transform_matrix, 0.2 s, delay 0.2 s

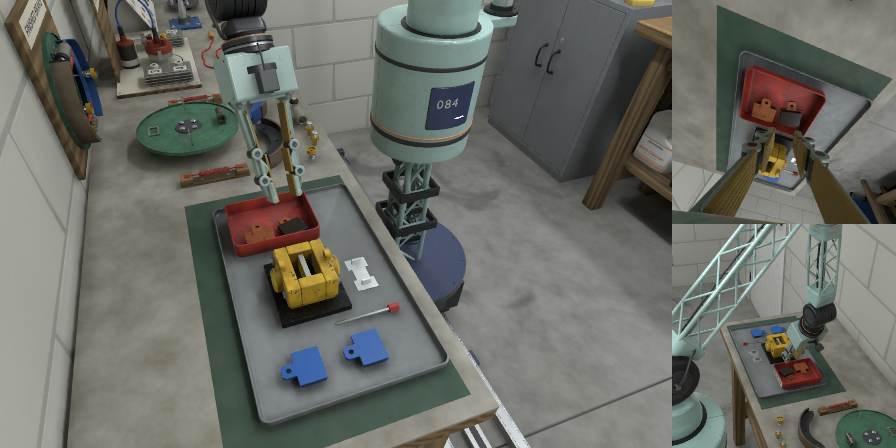R 361 -500 116, 47 5 -88, -21 98 -5, 36. Base. Camera 1028 -633 637, -69 25 -68, 34 94 1
matrix: -0.860 -0.207 0.466 0.361 -0.207 0.977 0.051 -0.500 -0.466 -0.052 -0.883 0.116; gripper: 0.036
base: 0.000 0.000 0.000

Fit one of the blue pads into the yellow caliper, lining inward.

matrix: -0.958 -0.105 0.266 0.416 -0.133 0.987 -0.088 -0.497 -0.253 -0.120 -0.960 0.135
